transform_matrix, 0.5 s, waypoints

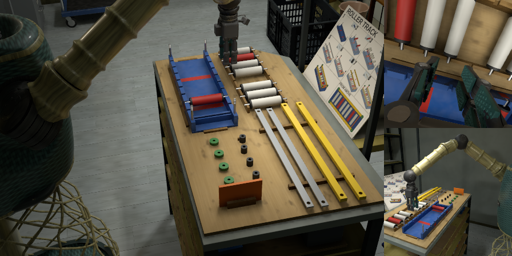R 817 67 109, -2 0 -100, -27 -96 1, 42. Base. Camera 12 -1339 989, 33 73 -60, 89 -45 -5
matrix: 0.964 -0.265 -0.017 0.817 -0.265 -0.964 -0.002 0.067 -0.016 0.007 -1.000 0.109; gripper: 0.042
base: 0.000 0.000 0.000

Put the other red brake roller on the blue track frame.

matrix: 0.964 -0.265 -0.007 0.920 -0.265 -0.964 0.000 0.151 -0.007 0.002 -1.000 0.075
